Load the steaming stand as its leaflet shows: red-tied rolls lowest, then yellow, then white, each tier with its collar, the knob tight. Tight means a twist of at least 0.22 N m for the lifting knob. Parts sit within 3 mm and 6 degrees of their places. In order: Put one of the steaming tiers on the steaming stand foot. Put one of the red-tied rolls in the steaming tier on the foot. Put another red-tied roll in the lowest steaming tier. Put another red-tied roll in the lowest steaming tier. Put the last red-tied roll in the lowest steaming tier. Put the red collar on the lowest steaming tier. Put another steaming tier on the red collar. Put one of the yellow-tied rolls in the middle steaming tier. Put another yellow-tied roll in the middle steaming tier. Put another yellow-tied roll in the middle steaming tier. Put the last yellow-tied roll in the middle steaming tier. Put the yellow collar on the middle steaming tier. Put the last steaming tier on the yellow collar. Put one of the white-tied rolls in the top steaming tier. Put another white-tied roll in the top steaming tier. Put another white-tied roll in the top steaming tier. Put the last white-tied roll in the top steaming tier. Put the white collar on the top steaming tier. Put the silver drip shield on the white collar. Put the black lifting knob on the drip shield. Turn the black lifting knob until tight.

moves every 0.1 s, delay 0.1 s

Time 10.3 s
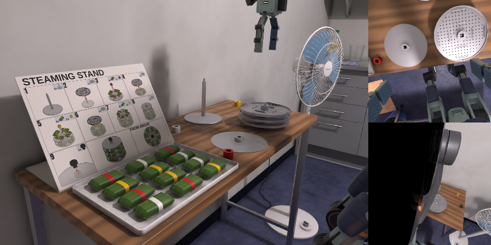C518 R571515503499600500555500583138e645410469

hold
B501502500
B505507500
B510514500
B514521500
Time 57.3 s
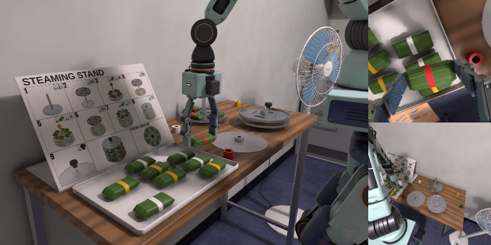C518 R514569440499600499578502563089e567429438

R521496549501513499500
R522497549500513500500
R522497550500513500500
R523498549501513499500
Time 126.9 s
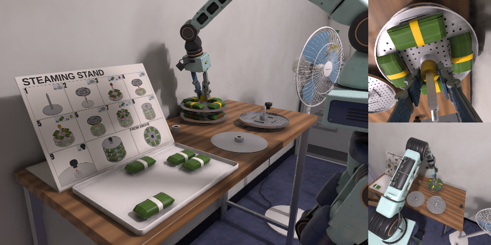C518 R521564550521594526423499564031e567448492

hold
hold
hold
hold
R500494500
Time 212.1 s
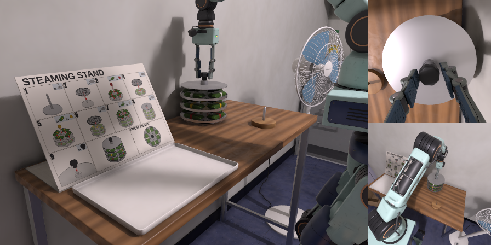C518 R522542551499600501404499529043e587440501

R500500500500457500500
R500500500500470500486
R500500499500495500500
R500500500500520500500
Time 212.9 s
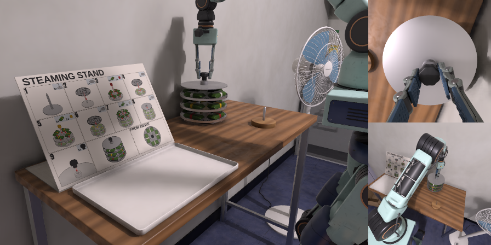C518 R522542551499600500406499533034e586439500

R500500500501552500500
R500500500500552500500
R500500500500553500500
R500500500500552500500
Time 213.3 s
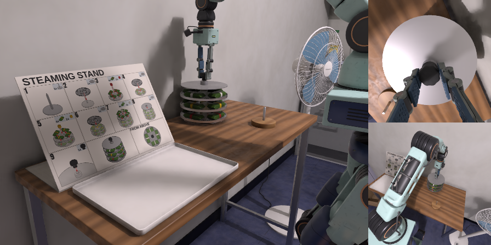C518 R522542551499600500457500590034e582438496

R500500500500551500500e488499488
R500500500500552500500
R500500500500552499500
R499500500500551499500
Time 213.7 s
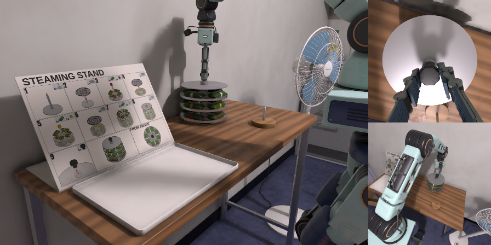C518 R522542551499600500523500597034e579438492

R499500500500551500500
R499500500501552500500
R499500500501551500500
R499500500500552500500
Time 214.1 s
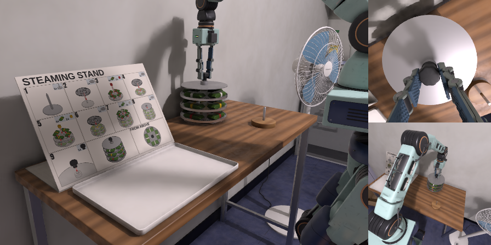C518 R522542551499600500589501545034e573438487

R499499501500552500500
R499499501500551499500
R499499501500553499500
R500499500500552500500
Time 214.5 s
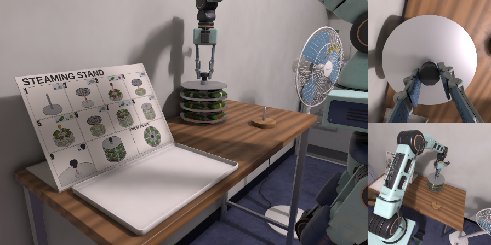C518 R522542551499600500598501479034e570439485

R500499500501552500500
R499499500500551499500
R499499500500552499500
R500499500500552500500
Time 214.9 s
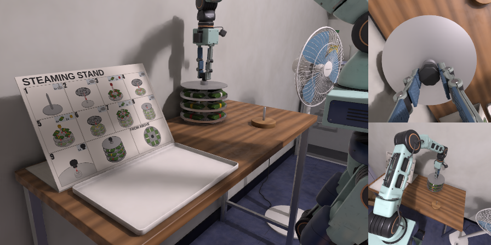C518 R522542551499600500546500411034e565442480

R500499500500552500500
R500499500500550500500
R499499500500543500500
R499499500500533500500
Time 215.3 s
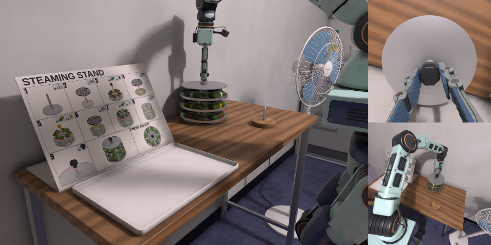C518 R522542551499600500473500404034e561444477

R499499500500519500500
hold
hold
R499499500500487500514
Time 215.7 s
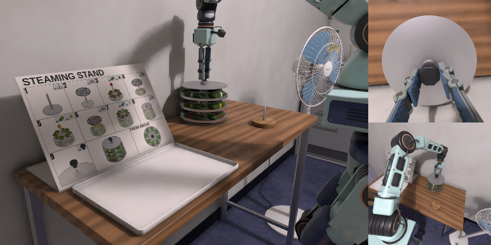C518 R522542551499600501451500413034e560445476

R499499500500472500509
R500499500500459500500
R501500499500452500500
R501500500500448500500
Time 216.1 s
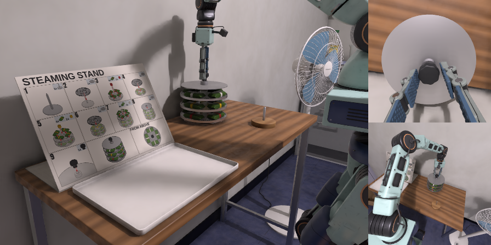C518 R522542551499600501494500400043e563443479

R501500500500448500500
R500501500500449500500
R501500500500449500500
R501500500500448500500
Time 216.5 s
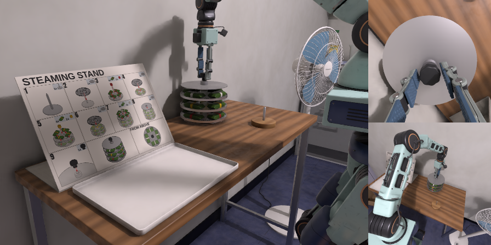C518 R522542551499600501558501419043e566441481

R500500500500449500500
R500500500500448500500
R500500500500448500500
R501500500500449500500
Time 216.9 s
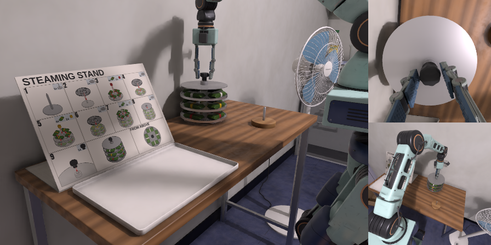C518 R522542551499600501600501492043e572439486

R501500500500448500500
R500500500500449500500
R500500500500448500500
R500500500500448500500e506500507
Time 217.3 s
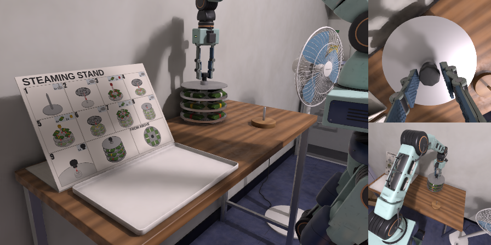C518 R522542551499600501582500557043e575438489

R501500500499448500500
R500500500499448500500
R500501501500448500500
R500500500500449500500
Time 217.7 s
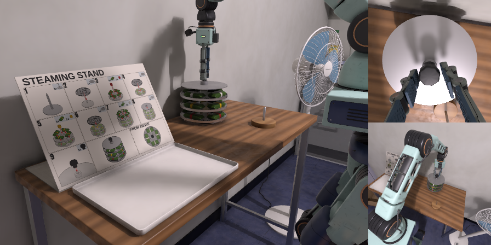C518 R522542551499600500518500598043e579438492

R500500500500449500500
R500500501500448500500
R500500501500448500500
R500500500500448500500
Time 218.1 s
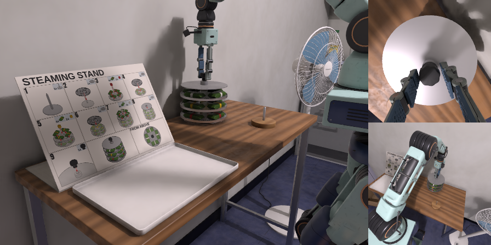C518 R522542551499600500436499577043e584439497

R500501499500448500500
R500501500500448500500
R500500500500450500500
R500500500500457500500
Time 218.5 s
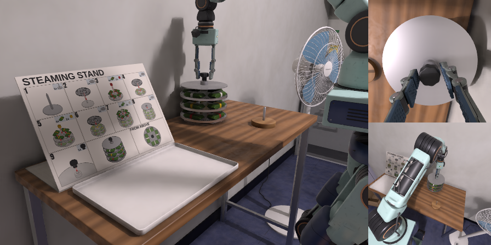C518 R522542551500600501402499520043e587439500

R500500500500469500486
R500500500500494500500
R499500500500520500500
R500500500500539500500
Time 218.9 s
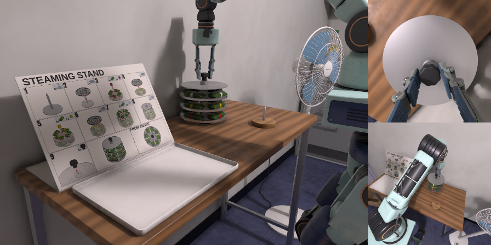C518 R522542551499600501402500482034e588440502

R501500500500548500500
R500500500500552500493
R500500500500552500504
R500500500500552500500
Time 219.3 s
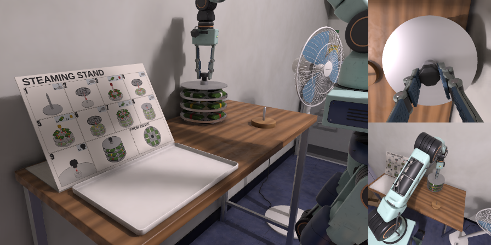C518 R522542551499600500409499542034e585439499

R500500500500552500500
R500500500501552500500
R500500500501552500500
R500499500500551500500
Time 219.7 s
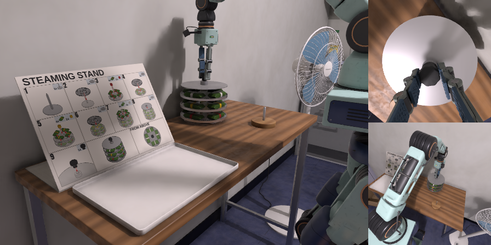C518 R522542551499600500475500597034e581438494

R500499500500551500500
R500499500500552499500
R500499500500553499500
R500499500500551500500
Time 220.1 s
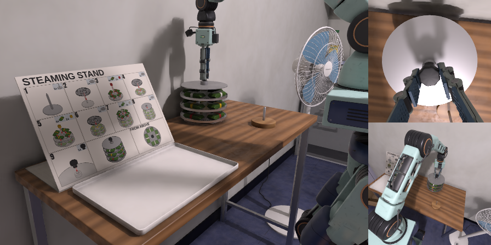C518 R522542551499600500542500591034e578438491

R500499500501552500500
R500499500501551500500
R500499500500552500500
R500499500500552500500
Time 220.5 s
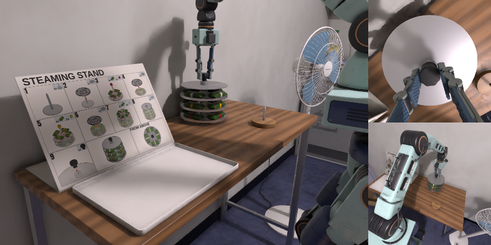C518 R522542551499600500596501527034e573439487

R499499500500552500500
R499499500500552499500
R499499500500552499500
R499499500500551499500
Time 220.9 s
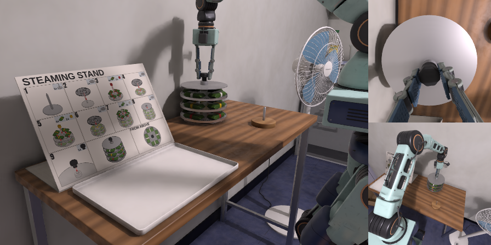C518 R522542551499600500587501451034e568440483

R499499500500552500500
R499499500500551500500
R499499500500552499500
R499499500500552499500
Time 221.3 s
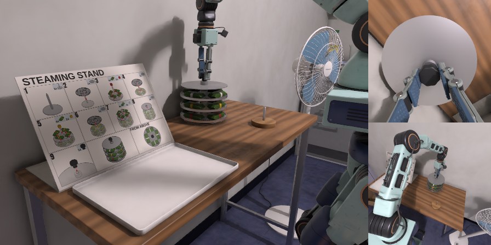C518 R522542551499600500537501407034e565442480

R499499500500550500500
R499499500500543500500
R499499500500533500500e491506493
R499499500500518500500
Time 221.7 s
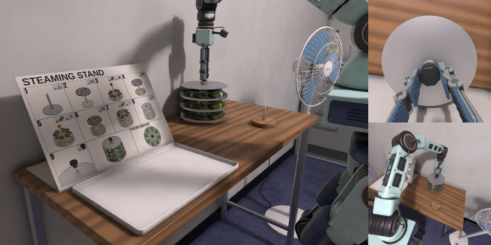C518 R522542551500600500466500406034e561444477

R499499500500506500500
hold
hold
R499499500500486500515
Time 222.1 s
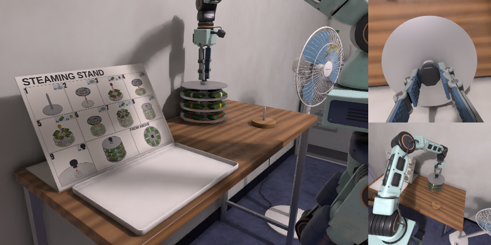C518 R522542551500600500450500413034e559445476

R499499500500472500509
R500499499500460500500
R501500499500452500500
R501501500500449500500
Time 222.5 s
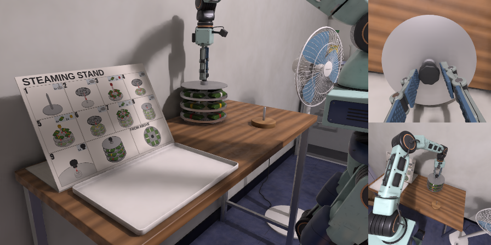C518 R522542551500600500494500400043e563443478

R501501500500449500500
R501500500500448500500
R500500500500448500500
R500500500500449500500
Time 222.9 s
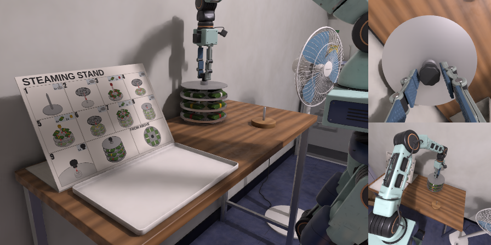C518 R522542551500600501566501425043e567441482

R500500500500449500500
R501500500499448500500
R501500500499449500500
R501500500500449500500
